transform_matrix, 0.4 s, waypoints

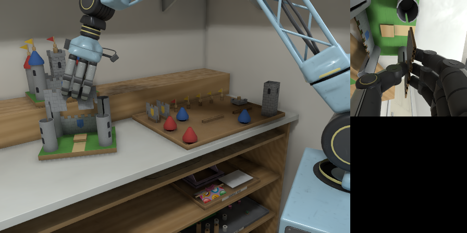R 849 95 216, 19 30 -94, -69 72 9, 0, tips 0 -12 176, 30 11 178, 0 10 178, -30 10 178. Camera 115 728 455, 47 -81 -34, -87 -50 -2
matrix: -0.697 -0.692 0.189 0.849 -0.631 0.717 0.296 0.095 -0.340 0.087 -0.936 0.216; gripper: 0.000; thumb: 0.000 -0.012 0.176; index: 0.030 0.011 0.178; middle: 0.000 0.010 0.178; ring: -0.030 0.010 0.178

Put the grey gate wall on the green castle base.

matrix: -0.704 -0.690 0.169 0.848 -0.638 0.719 0.276 0.092 -0.312 0.087 -0.946 0.134; thumb: 0.000 -0.004 0.173; index: 0.030 0.008 0.177; middle: 0.000 0.005 0.176; ring: -0.030 0.006 0.176
